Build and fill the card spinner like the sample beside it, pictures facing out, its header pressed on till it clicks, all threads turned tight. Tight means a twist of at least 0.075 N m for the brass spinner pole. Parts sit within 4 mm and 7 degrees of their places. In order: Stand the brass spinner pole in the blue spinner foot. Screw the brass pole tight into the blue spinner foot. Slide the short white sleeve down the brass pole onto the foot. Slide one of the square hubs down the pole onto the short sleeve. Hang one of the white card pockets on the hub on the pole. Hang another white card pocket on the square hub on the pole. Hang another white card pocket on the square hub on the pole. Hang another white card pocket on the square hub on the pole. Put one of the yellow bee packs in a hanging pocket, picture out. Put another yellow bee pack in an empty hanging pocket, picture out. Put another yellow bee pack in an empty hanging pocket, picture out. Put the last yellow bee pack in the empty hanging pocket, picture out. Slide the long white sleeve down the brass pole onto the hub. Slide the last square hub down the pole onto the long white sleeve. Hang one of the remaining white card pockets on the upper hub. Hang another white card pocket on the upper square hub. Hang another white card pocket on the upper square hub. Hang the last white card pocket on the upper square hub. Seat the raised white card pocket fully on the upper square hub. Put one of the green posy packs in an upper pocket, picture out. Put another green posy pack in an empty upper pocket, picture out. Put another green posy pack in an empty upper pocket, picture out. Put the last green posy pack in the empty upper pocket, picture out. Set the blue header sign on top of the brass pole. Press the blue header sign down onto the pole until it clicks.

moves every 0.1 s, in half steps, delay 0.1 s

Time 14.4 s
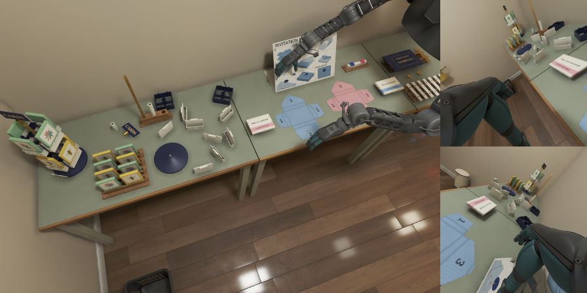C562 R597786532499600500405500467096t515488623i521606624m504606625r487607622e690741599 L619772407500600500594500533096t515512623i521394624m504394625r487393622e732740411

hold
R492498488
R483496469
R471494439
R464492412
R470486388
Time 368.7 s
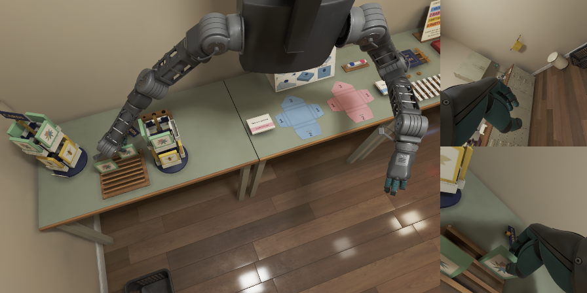C562 R374793411516599505468500595011t515531625i524557625m507557625r490541566e435690425 L652717329524588460554523581024t515473625i524434626m506434625r490460566e677696453

Rt501515496i499494498
Ri499493498m499494497r500500497
Rt501513496r500500497
hold
Rr500500497
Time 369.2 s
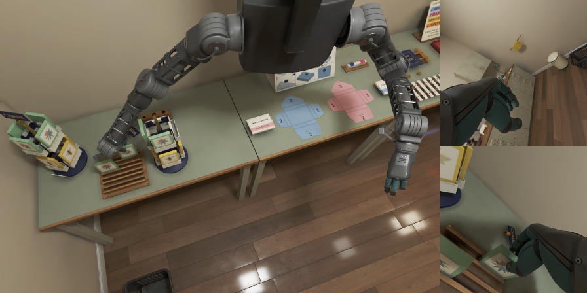C562 R374793411516599505468500595009t515533624i524557625m506557625r490541561e435690425 L652717329524588460554523581024t515473625i524434626m506434625r490460566e677696453

R500496500
R500478500r500501497
R500456500500496500500
R499434504500486500500e472460580
R500422506499474498500r499501499e478454593
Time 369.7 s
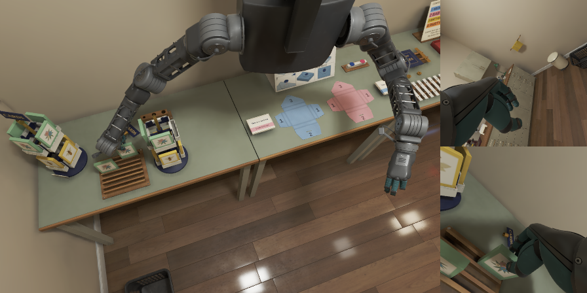C562 R374788411515599505466500594009t515533624i524557625m506557625r490542557e432688431 L652717329524588460554523581024t515473625i524434626m506434625r490460566e677696453

R501416510498458499500e484452602
R499416511498442499500e498452606
R504416514498432499500e507448608
R506416515498428499500e523460608
R509416516498428499500e541474607
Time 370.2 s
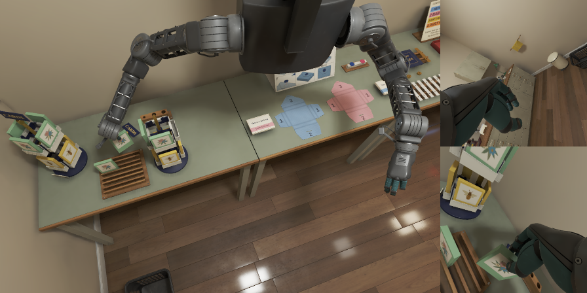C562 R374766413512599510428502570009t515533624i524557625m506557625r489542556e429675456 L652717329524588460554523581024t515473625i524434626m506434625r490460566e677696453

R511414518498428499500e557488605
R513412519498428499500e570494599
R518410522498430499500e581500592
R523412523499430498500e587502582
R527416524499428498500e588502573
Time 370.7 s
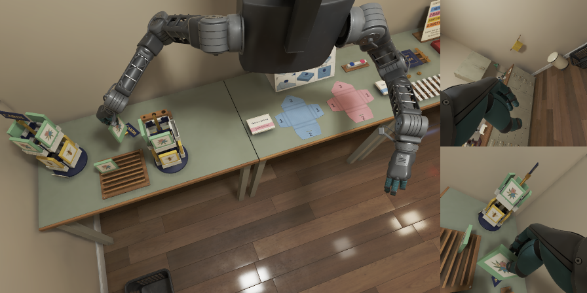C562 R377744419505599514401503514009t515533624i524557625m506557625r489542556e443671482 L652717329524588460554523581024t515473625i524434626m506434625r490460566e677696453

R532420525499428498500e590502563
R536422527499428498500e589500554
R542428526499428498500e585498545
R546434525500428500500e580498536
R550440524500428500500e576500527
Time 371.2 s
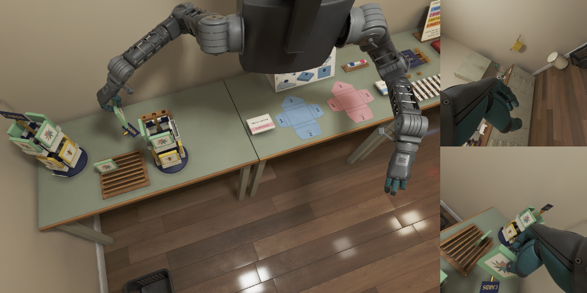C562 R385724425497599515412504453009t515533624i524557625m506557625r489542556e465671498 L652717329524588460554523581024t515473625i524434626m506434625r490460566e677696453

R552446523500428500500e569506519
R554454523500428500500e562518508
R558464522500428500500e557536495
R561474519498426501500e546530494
R562484516498426501500e534508501
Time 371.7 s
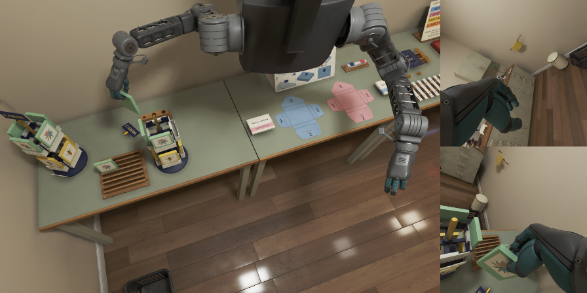C562 R398711431487599509456503410009t515533624i524557625m506557625r489542556e483674502 L652717329524588460554523581024t515473625i524434626m506434625r490460566e677696453

R562494514498428501500
R560504508498428501500
R563520502498432499500i498492497m500494498r500501499
R564538493498436499500
R557552482499452498500
